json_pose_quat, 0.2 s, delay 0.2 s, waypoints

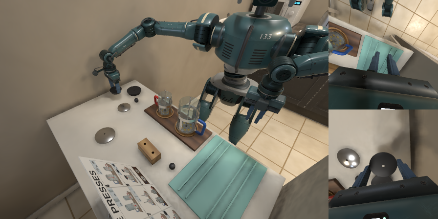R 395 -621 871, 0 0 -100, -24 -97 0, 74. L 348 140 1000, -1 0 -100, 4 100 0, 22. Base. Camera 873 80 1424, -60 -41 -68, -56 83 0
{"right": {"position": [0.395, -0.621, 0.871], "rotation": [0.001, -0.993, 0.120, -0.001], "gripper": 0.074}, "left": {"position": [0.348, 0.140, 1.000], "rotation": [0.003, -0.019, -1.000, 0.001], "gripper": 0.022}, "base": [0.000, 0.000, 0.000]}

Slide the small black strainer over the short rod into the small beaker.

{"right": {"position": [0.390, -0.541, 0.941], "rotation": [0.001, -0.972, -0.236, 0.002], "gripper": 0.071}, "left": {"position": [0.349, 0.142, 1.000]}, "base": [0.000, 0.001, 0.000]}
